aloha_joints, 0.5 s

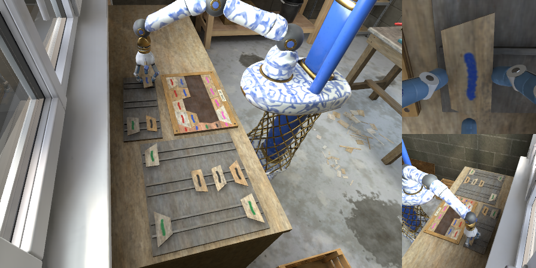R joints 24 68 11 53 -12 60 18, 647 -201 37, 0 1 -100, 85 -53 -1, 60, tips 0 -32 147, 30 16 147, -42 24 147. Torso joints 577. Base. Camera 703 814 781, -23 -61 -76, -96 25 10
[0.417, 1.189, 0.194, 0.925, -0.203, 1.048, 0.315, 0.42, 0.000, -0.032, 0.147, 0.030, 0.016, 0.147, -0.042, 0.024, 0.147, 0.577, 0.000, 0.000, 0.000]

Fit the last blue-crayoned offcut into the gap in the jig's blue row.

[0.437, 1.112, 0.239, 1.051, -0.236, 1.011, 0.145, 0.40, 0.000, -0.030, 0.146, 0.028, 0.013, 0.146, -0.041, 0.024, 0.147, 0.577, 0.000, 0.000, 0.000]
